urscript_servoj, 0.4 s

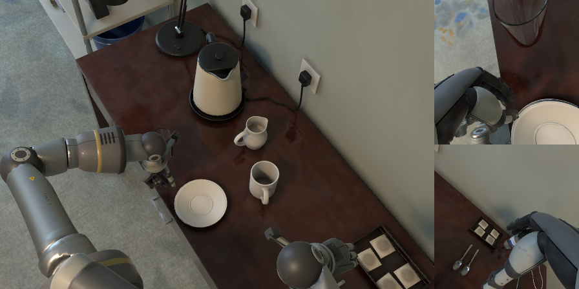R joints 139 28 -79 112 -99 98 -98, 585 -13 401, 0 0 -100, 100 0 0, 81, tips 13 -10 103, 18 89 104, 3 90 105, -11 90 102, -24 88 86. L joints -36 82 45 112 80 -76 137, 481 453 62, 30 -52 -80, 41 -69 60, 12, tips 12 -27 105, 21 -52 106, 6 -52 105, -9 -33 54, -18 -34 48. Torso joints 162. Camera 232 -170 1369, 28 43 -86, 85 -53 1
servoj([2.4288, 0.4854, -1.3866, 1.9536, -1.7319, 1.7146, -1.7037]) # right
rq_move(0) # right
set_thumb([0.013, -0.010, 0.103]) # right
set_index([0.018, 0.089, 0.104]) # right
set_middle([0.003, 0.090, 0.105]) # right
set_ring([-0.011, 0.090, 0.102]) # right
set_little([-0.024, 0.088, 0.086]) # right
servoj([-0.6363, 1.4322, 0.7820, 1.9507, 1.3954, -1.3223, 2.3887]) # left
rq_move(216) # left
set_thumb([0.012, -0.027, 0.105]) # left
set_index([0.021, -0.052, 0.106]) # left
set_middle([0.006, -0.052, 0.105]) # left
set_ring([-0.009, -0.033, 0.054]) # left
set_little([-0.018, -0.034, 0.048]) # left
set_torso([0.162])

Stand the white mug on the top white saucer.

servoj([-0.6362, 1.4327, 0.7816, 1.9511, 1.3950, -1.3214, 2.3897]) # left
rq_move(121) # left
set_thumb([0.012, -0.008, 0.106]) # left
set_index([0.019, -0.074, 0.108]) # left
set_middle([0.006, -0.068, 0.107]) # left
set_ring([-0.009, -0.032, 0.072]) # left
set_little([-0.017, -0.030, 0.057]) # left
